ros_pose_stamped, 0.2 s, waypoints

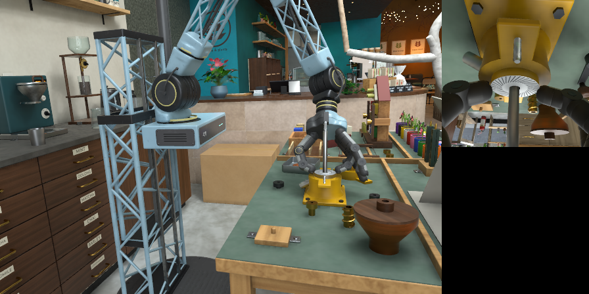R 569 -194 73, -2 -53 -85, 100 -4 0, 50, tips 0 -39 162, 30 99 175, 0 34 161, -30 95 175. Camera 544 -1109 349, -28 94 -21, 96 27 -6
pose: {position: {x: 0.5690, y: -0.1935, z: 0.0734}, orientation: {x: 0.693, y: 0.666, z: -0.198, w: 0.191}}
gripper: {position: 0.0499}
thumb: {thumb_x: 0.0000, thumb_y: -0.0388, thumb_z: 0.1616}
index: {index_x: 0.0303, index_y: 0.0986, index_z: 0.1753}
middle: {middle_x: 0.0000, middle_y: 0.0344, middle_z: 0.1610}
ring: {ring_x: -0.0303, ring_y: 0.0952, ring_z: 0.1754}

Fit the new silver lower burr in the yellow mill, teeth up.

pose: {position: {x: 0.5690, y: -0.1935, z: 0.0743}, orientation: {x: 0.693, y: 0.666, z: -0.198, w: 0.192}}
gripper: {position: 0.0545}
thumb: {thumb_x: 0.0000, thumb_y: -0.0412, thumb_z: 0.1647}
index: {index_x: 0.0303, index_y: 0.1006, index_z: 0.1743}
middle: {middle_x: 0.0000, middle_y: 0.0360, middle_z: 0.1616}
ring: {ring_x: -0.0303, ring_y: 0.0972, ring_z: 0.1744}
